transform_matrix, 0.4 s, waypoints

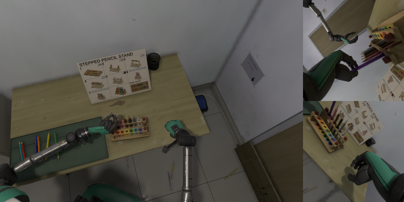R 607 -219 899, 10 -7 -99, 62 78 1, 24, tips 15 27 124, 21 66 125, 4 66 126, -13 67 122, -28 69 110. L 552 99 957, 99 -11 -5, 11 99 -5, 6, tips 15 -36 124, 24 -56 125, 7 -57 126, -10 -43 56, -22 -42 51. Base. Camera 271 -228 1937, 41 16 -90, 37 -93 1
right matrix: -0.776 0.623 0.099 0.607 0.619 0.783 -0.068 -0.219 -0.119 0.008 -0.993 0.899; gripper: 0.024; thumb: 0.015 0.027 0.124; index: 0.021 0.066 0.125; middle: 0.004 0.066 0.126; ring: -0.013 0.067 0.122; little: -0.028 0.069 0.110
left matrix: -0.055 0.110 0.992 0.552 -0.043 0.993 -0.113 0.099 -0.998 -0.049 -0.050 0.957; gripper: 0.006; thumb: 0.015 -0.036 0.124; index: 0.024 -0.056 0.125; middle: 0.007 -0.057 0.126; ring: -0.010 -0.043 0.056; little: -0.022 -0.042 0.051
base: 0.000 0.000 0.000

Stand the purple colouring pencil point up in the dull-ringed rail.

right matrix: -0.776 0.623 0.099 0.607 0.619 0.783 -0.068 -0.219 -0.120 0.008 -0.993 0.900; thumb: 0.016 0.027 0.124; ring: -0.012 0.066 0.122
left matrix: -0.055 0.110 0.992 0.552 -0.042 0.993 -0.112 0.099 -0.998 -0.048 -0.050 0.953; gripper: 0.000; thumb: 0.016 -0.045 0.121; index: 0.023 -0.052 0.124; middle: 0.006 -0.052 0.124; ring: -0.011 -0.042 0.056; little: -0.021 -0.042 0.051
